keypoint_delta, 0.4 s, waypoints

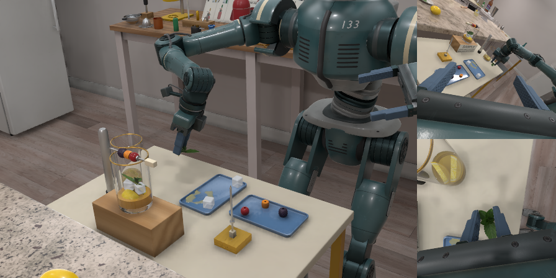R -112 612 1213, -31 95 10, 35 2 94, 26. L 331 416 1026, -98 20 9, 1 -37 93, 110. Base. Camera 695, -2 44 90, 100 6 0

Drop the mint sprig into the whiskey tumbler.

R427430503568513476569513466 L500500500
